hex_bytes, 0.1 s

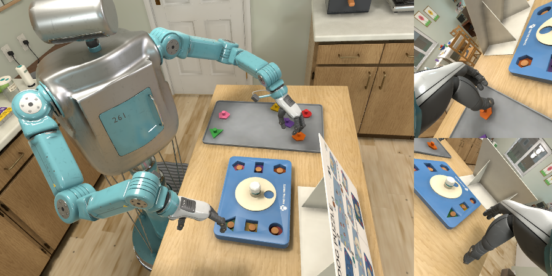R -118 721 416, 0 100 0, 100 0 -5, 96, tips 15 -12 123, 21 106 124, 4 106 125. L 209 777 834, -1 100 0, -73 0 68, 32, tips 15 -24 124, 23 -72 125, 6 -70 125. Base. Camera 883, -10 68 72, 99 14 0

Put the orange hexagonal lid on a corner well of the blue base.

80080080080080080000080080080080080080080080080075A7F183B800800800BCB800800800800800800800800800800800800
